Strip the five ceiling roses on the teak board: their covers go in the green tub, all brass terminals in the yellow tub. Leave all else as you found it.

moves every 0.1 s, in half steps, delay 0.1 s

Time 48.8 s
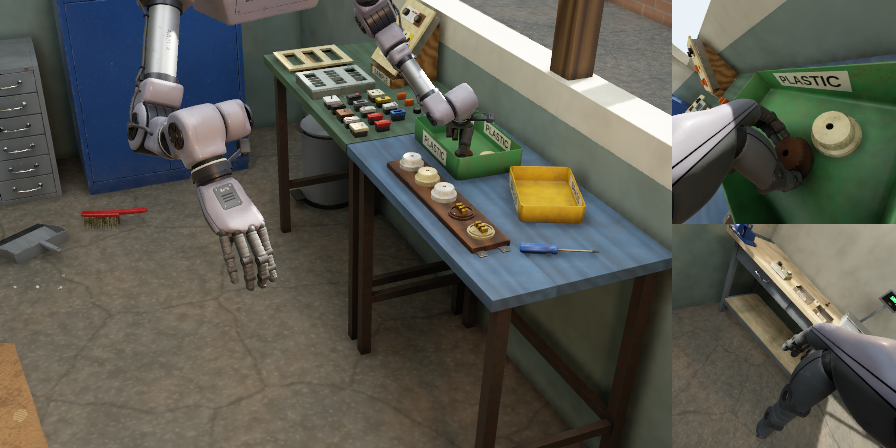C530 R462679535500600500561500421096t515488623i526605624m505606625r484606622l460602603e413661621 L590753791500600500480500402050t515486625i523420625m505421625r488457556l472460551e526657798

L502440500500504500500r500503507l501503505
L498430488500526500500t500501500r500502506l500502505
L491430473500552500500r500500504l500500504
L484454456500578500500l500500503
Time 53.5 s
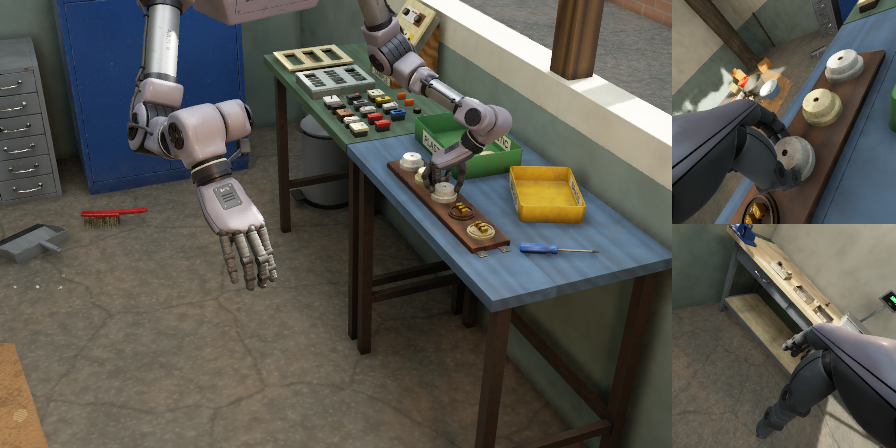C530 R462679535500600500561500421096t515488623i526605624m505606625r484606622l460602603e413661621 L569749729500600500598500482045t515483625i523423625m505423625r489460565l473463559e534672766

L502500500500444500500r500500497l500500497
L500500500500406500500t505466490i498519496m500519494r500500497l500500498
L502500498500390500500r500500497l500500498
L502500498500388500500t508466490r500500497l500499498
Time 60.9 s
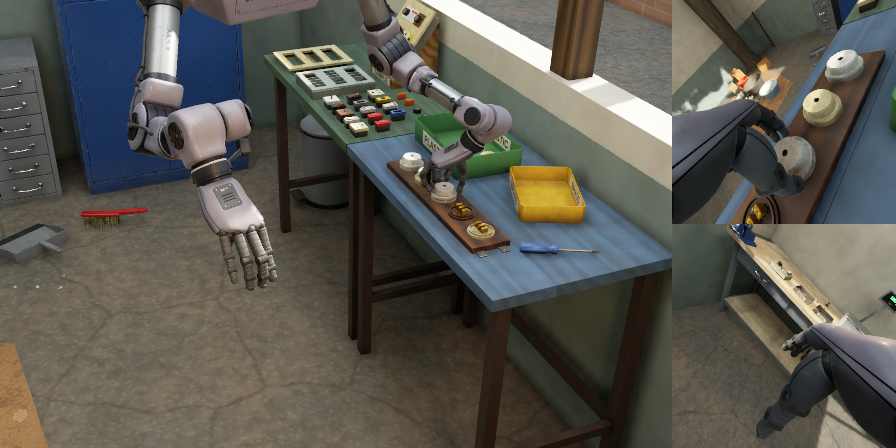C530 R463679535500600500561500421096t515488623i526605624m505606625r484606622l460602603e413661621 L569748729500600500598500482061t515491624i524416625m505415625r489459566l473463559e534672766

Lt500498500i500503500m500502500
Lt500495500i500505500m500505500
Li500505500
Lt500496500i500505500m500505500
Lt500496500i500505500m500505500
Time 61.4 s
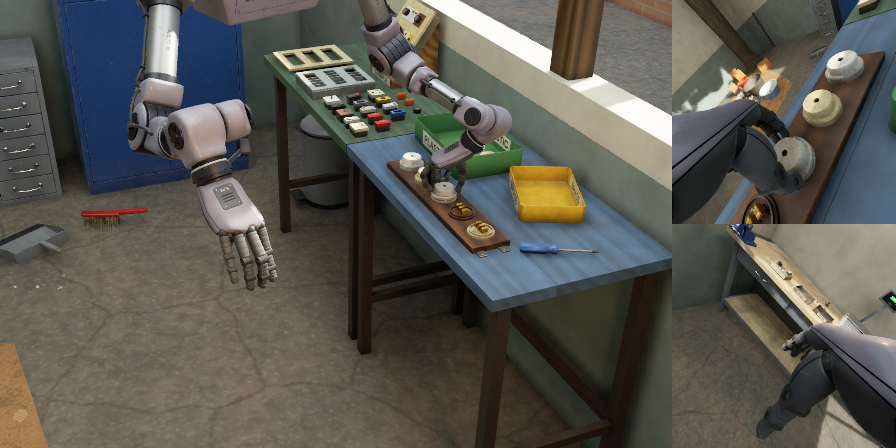C530 R462679535500600500561500421096t515488623i526605624m505606625r484606622l460602603e413661621 L569748729500600500598500482053t515487624i523420625m505419625r489459566l473463559e534672766

Lt500496500i500505500m500505500
Lt500496500i500499500m500500501
Lt500495500i500502500m500502500
L502500500t501487498i500507499m500506498r500500497l500499498
Lt501480496i499512498m500511497l500500497
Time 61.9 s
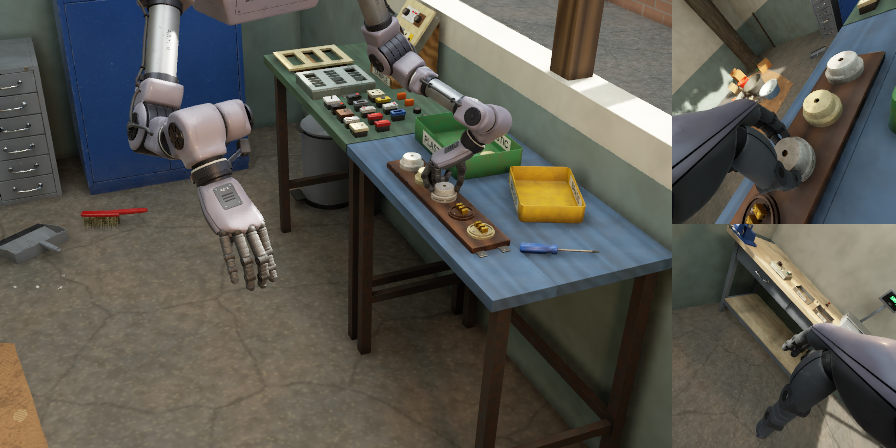C530 R462679535500600500561500421096t515488623i526605624m505606625r484606622l460602603e413661621 L569748729500600500598500482046t515484625i523422625m505422626r489459566l473463559e534672766

L500500500500486500500t502480496m500511497r500500497
L500500500500444500500t502478495i499513498m500513497r500500497l500500498
L500500500500406500500l500500498
L502500502500392500500m500512497r500500497l500500498
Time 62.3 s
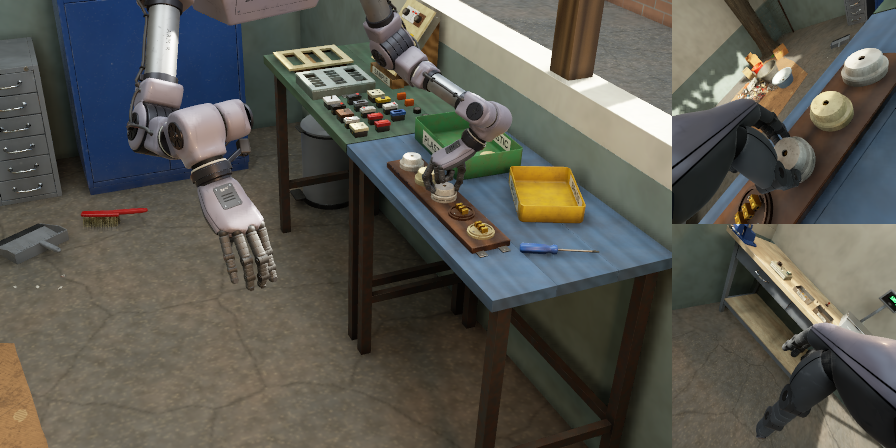C530 R462679535500600500561500421096t515488623i526605624m505606625r484606622l460602603e413661621 L569748729500600501598500519044t515483624i523424625m505424625r489459561l473462555e537668775

L502500500500386498500r500499497l500499498
L502500500500388498500
L502500502498386498500r500499497l500499498
L502502502498386498500
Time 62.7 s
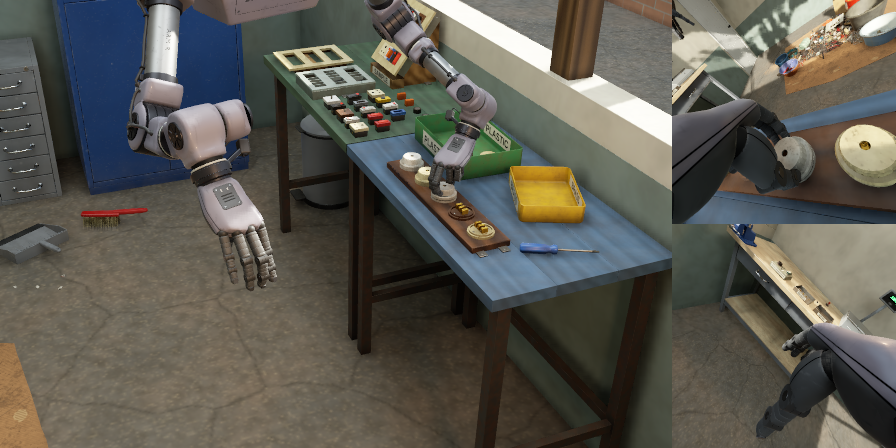C530 R462679535500600500561500421096t515488623i526605624m505606625r484606622l460602603e413661621 L569748729500600501561499579044t515483624i523424625m505424625r488458558l473461553e537659791

L502502502500388498500
L502502502500398498500r500499499l500499499
L502502502500406498500
L502502502502412498500
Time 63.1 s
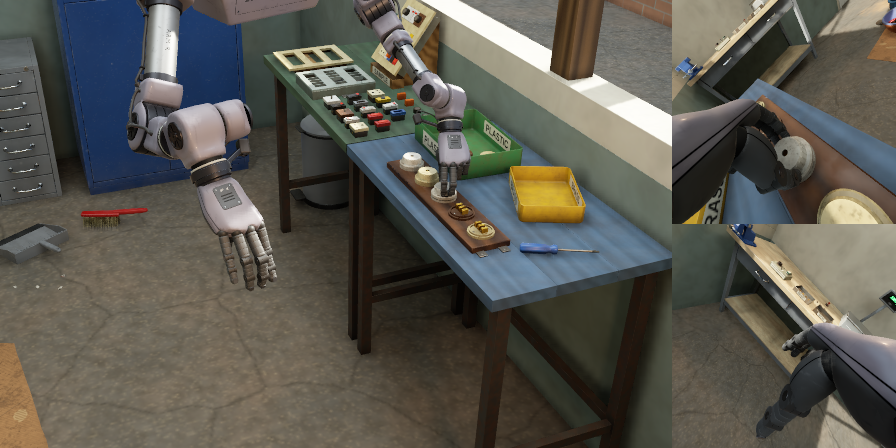C530 R462679535500600500561500421096t515488623i526605624m505606625r484606622l460602603e413661621 L569748729499600500486500599044t516483624i523424625m505424625r488457556l472461552e526653802

L500502502502416498500
L500502502502416498500t499478495l500499499
L500502502502416498500
L500502500502412498500
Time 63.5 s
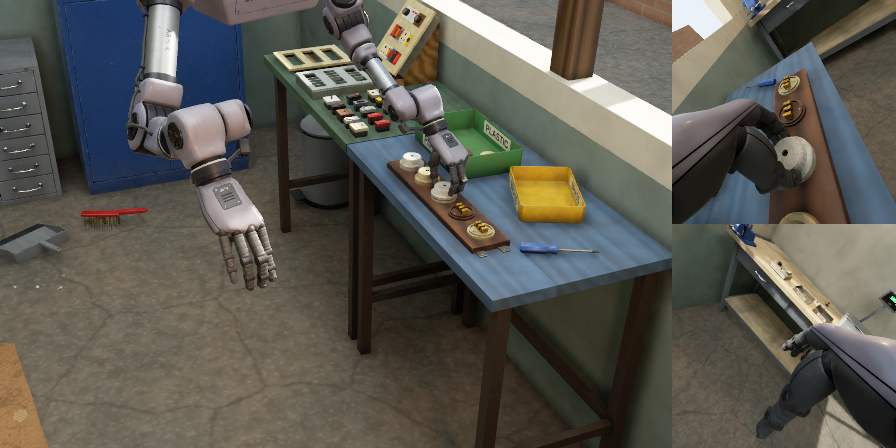C530 R462679535500600500561500421096t515488623i526605624m505606625r484606622l460602603e413661621 L569748729499600500430500572044t515483624i523424625m505424625r488457556l472460551e506660799

L500502502502408500500
L500502502502400500500
L500502502502392500500
L500502502502386500500
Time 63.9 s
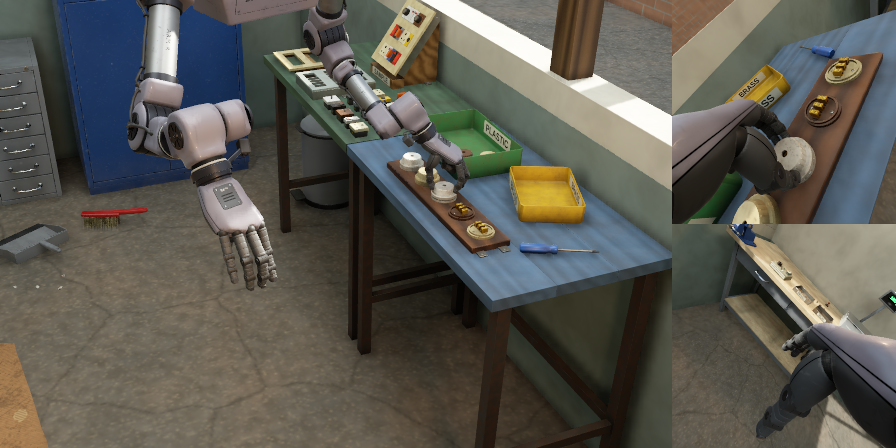C530 R462679535500600500561500421096t515488623i526605624m505606625r484606622l460602603e413661621 L569748729500600499400500509044t514483624i523424625m505424625r488457556l472459550e493667787

L500502502502384502500t503477495i499511498
L500502502502388502500
L500502502502388502500
L498502500502388502500
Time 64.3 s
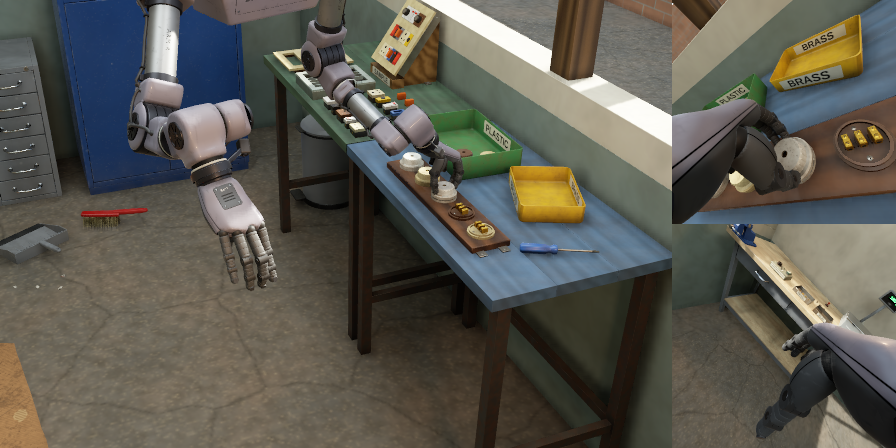C530 R462679535500600500561500421096t515488623i526605624m505606625r484606622l460602603e413661621 L569748729500600499427500432044t514484624i523425625m505425625r488457556l472459550e492675768

L500502500502388502500
L500502500500388502500
L498498500501410504500
L500492498501450504500
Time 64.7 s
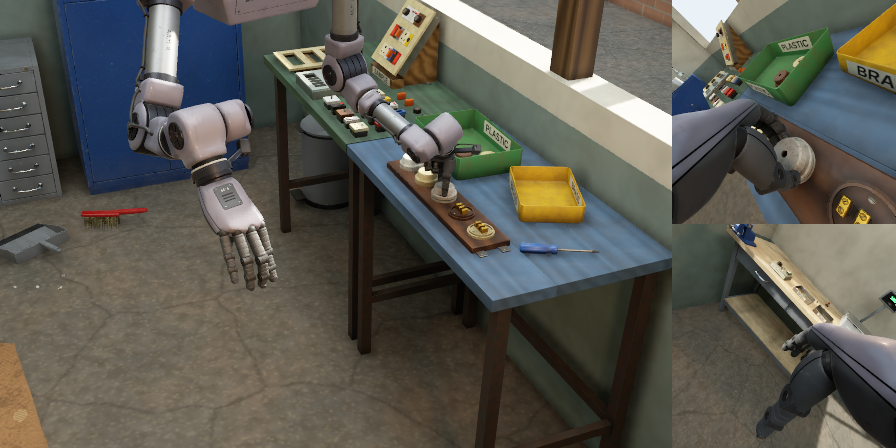C530 R463679535500600500561500421096t515488623i526605624m505606625r484606622l460602603e413661621 L569748729501600499499499400044t514484624i523425625m505424625r488457556l472459550e505679754

L500490498
L498494500
hold
hold
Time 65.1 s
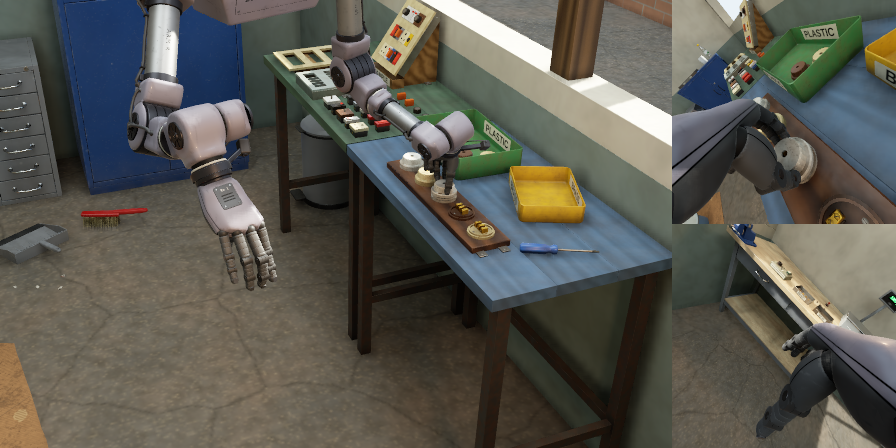C530 R462679535500600500561500421096t515488623i526605624m505606625r484606622l460602603e413661621 L569747729500600500512500401044t514484624i523425625m505424625r488457556l472459550e510679753

hold
L500484500500508500500
L500466500500518500500
L501450504500530500500
L507442515500536500500
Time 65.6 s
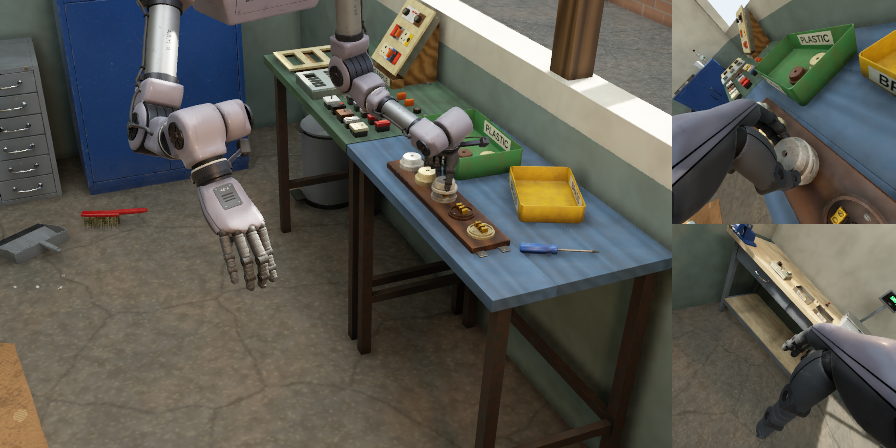C530 R462679535500600500561500421096t515488623i526605624m505606625r484606622l460602603e413661621 L569742729500600500503500400044t514484624i523425625m505424625r488457556l472459550e507679755

L521450547502528500500
L538466582502516500500t504477495
L549482607
L551494617
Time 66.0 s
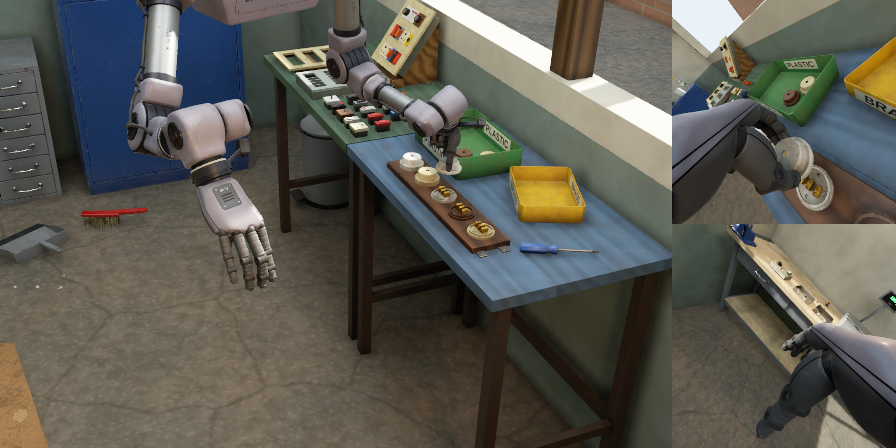C530 R462679535500600500561500421096t515488623i526605624m505606625r484606622l460602603e413661621 L573733739500600501486500401044t515484624i523425625m505424625r488457556l472459550e509677767

L553498620
L553498616
L552498614t501477495m500510497
L550498615
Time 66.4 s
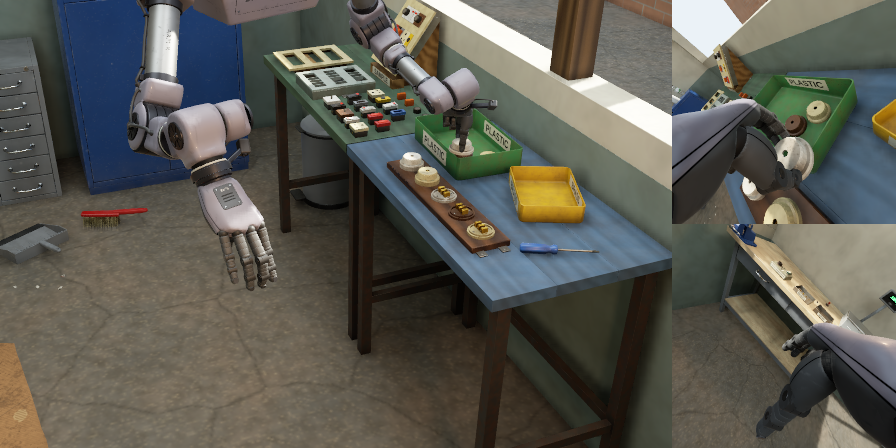C530 R462679535500600500561500421096t515488623i526605624m505606625r484606622l460602603e413661621 L585732765500600500485500401044t516484624i523425625m505425625r488457556l472459550e525661794

L551498619
L553500618
L550510613500504500500
L546526601500508500500
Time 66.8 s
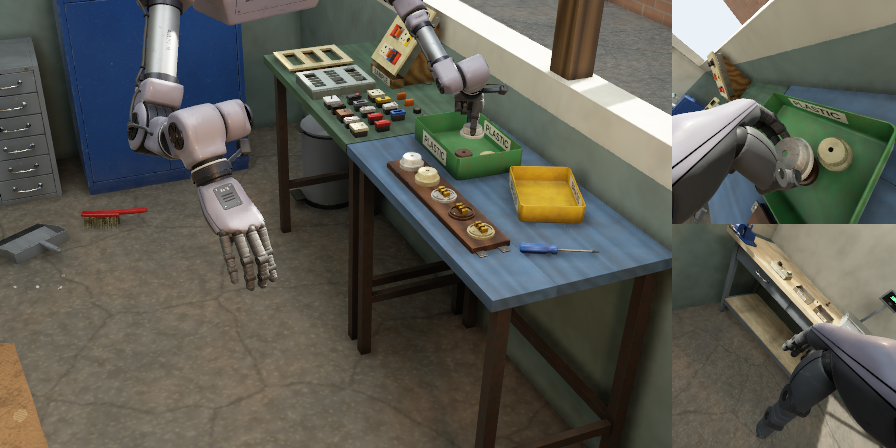C530 R463679535500600500561500421096t515488623i526605624m505606625r484606622l460602603e413661621 L596732790500600500485500401044t515483624i523425625m505424625r488457556l472459550e541637809

L529554566500510498500
L512580528500510498500
L496584503
L495566495
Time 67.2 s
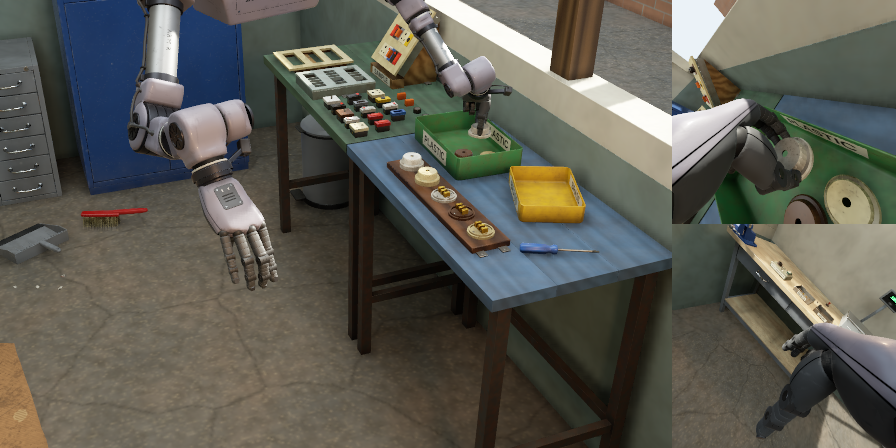C530 R462679535500600500561500421096t515488623i526605624m505606625r484606622l460602603e413661621 L603745805500600499479499402044t515483624i523425625m505424625r488457556l472459550e537648804

L499544496
L497528496
L497516496
hold
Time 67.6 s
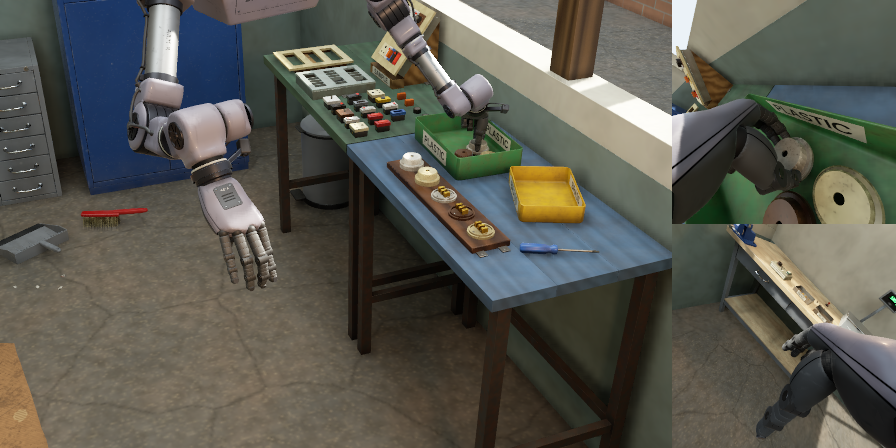C530 R462679535500600500561500421096t515488623i526605624m505606625r484606622l460602603e413661621 L603753805500600500479500402044t515483624i523425625m505424625r488457556l472459550e534654798

hold
hold
Lt501483497i499508499m500508498
Lt500494500i500503500m500503500
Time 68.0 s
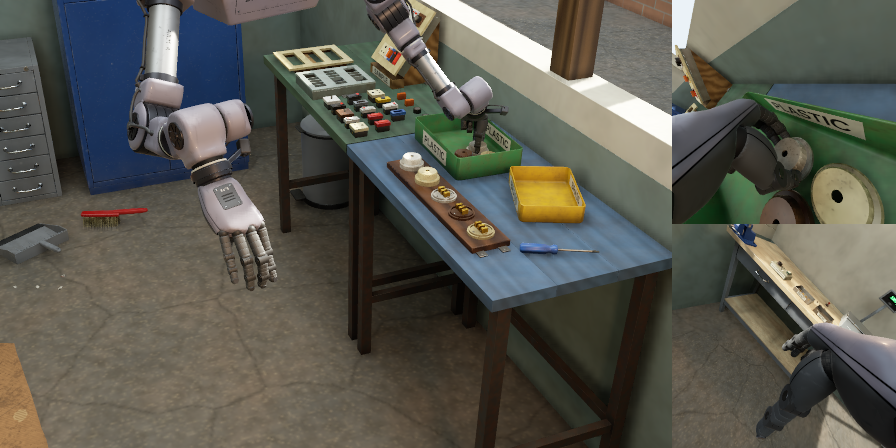C530 R462679535500600500561500421096t515488623i526605624m505606625r484606622l460602603e413661621 L602754805500600500478500402044t515483624i523425625m505424625r488457556l472459550e534655797

L500500500500498502500t500501500i500499500m500499500
hold
L500500498500498500500i500499500m500499500
L500498498t501500500i500499500m500499500
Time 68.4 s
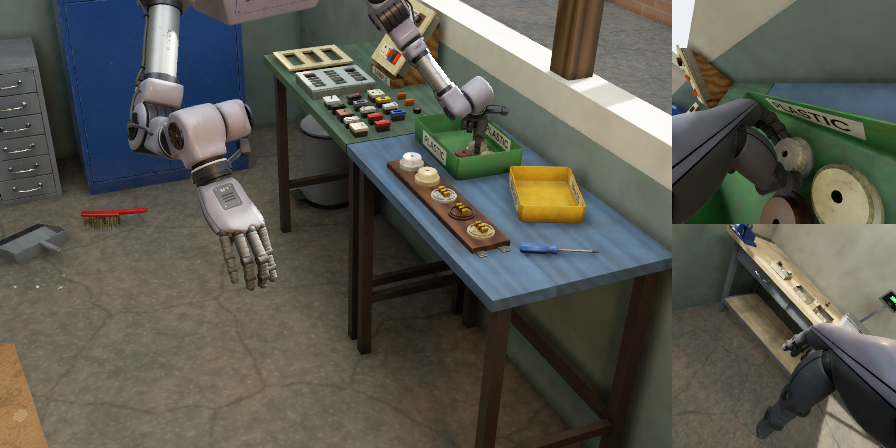C530 R462679535500600500561500421096t515488623i526605624m505606625r484606622l460602603e413661621 L602754805500600500479500402048t515486624i523423625m505423625r488457556l472459550e534655797

L500488500t500502500i500497500m500497500
L502476502t500506500i501493500m500493500r500501503l500501502
L500464502r500501505l500501504
L500452500r500501505l500501504
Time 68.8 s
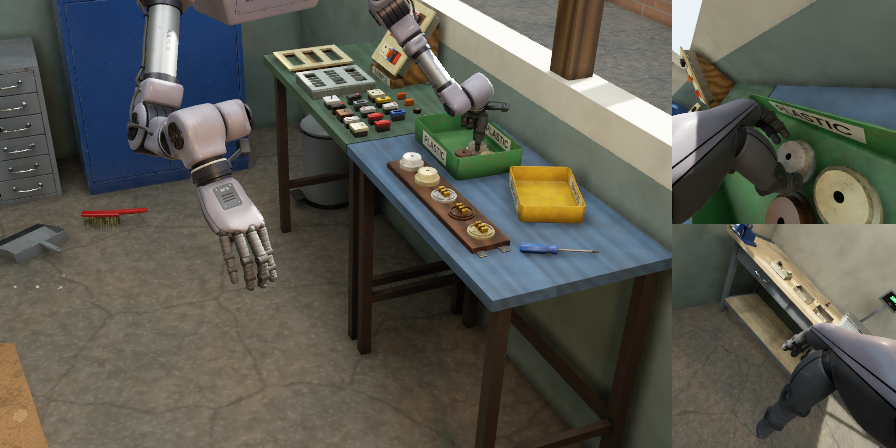C530 R462679535500600500561500421096t515488623i526605624m505606625r484606622l460602603e413661621 L602750805500600500480500402056t515489624i524418625m505418625r488458557l472460552e535653799

L500440502r500501505l500501505
L502432502r500501505l500501504
L502436502r500501504l500501504
L500448498l500501502
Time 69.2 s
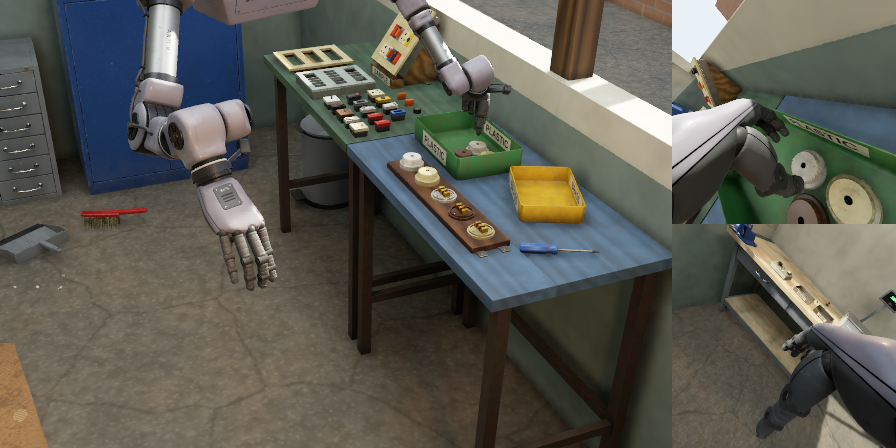C530 R462679535500600500561500421096t515488623i526605624m505606625r484606622l460602603e413661621 L602737805500600500480500402061t515492624i524416625m505415625r489459564l473461558e541638809

L500470498
Lr500500501
hold
L500500500
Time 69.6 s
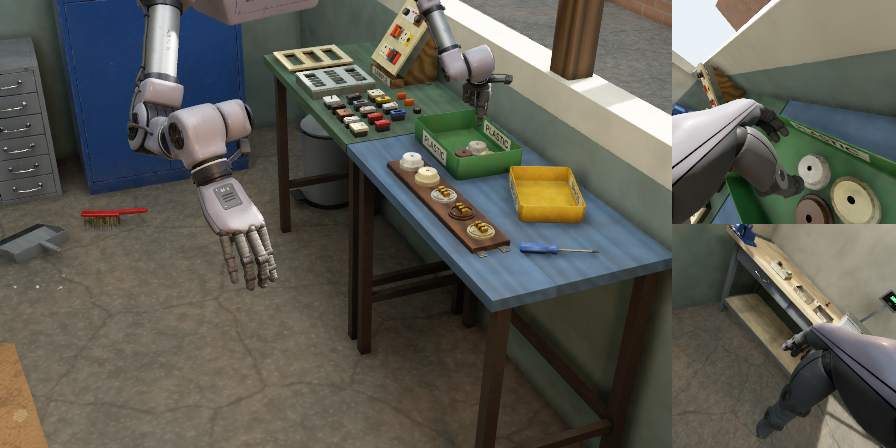C530 R462679535500600500561500421096t515488623i526605624m505606625r484606622l460602603e413661621 L602732805500600500480500402061t515492624i524416625m505415625r489460566l473462559e548626812

B499500500
B492502499
B480504498
B465507496
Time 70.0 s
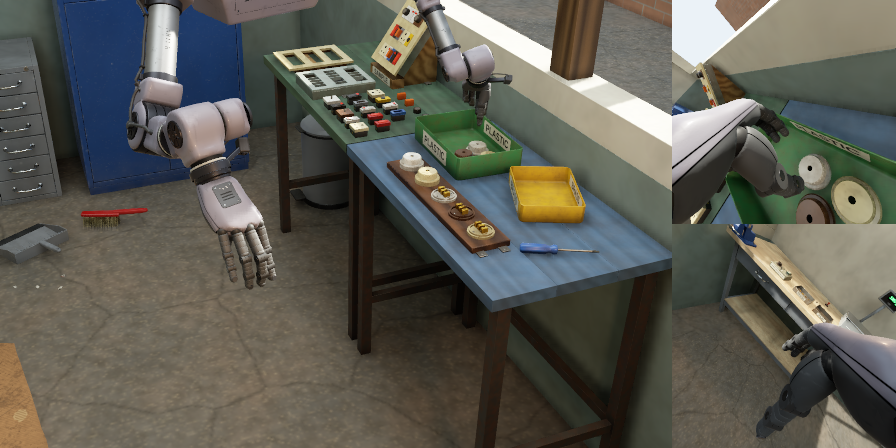C530 R461679536500600500561500421096t515488623i526605624m505606625r484606622l460602603e413661622 L602732805500600500480500402061t515492624i524416625m505415625r489460566l473462559e548626813

B453510495
B444512494
B442512494
B444512494
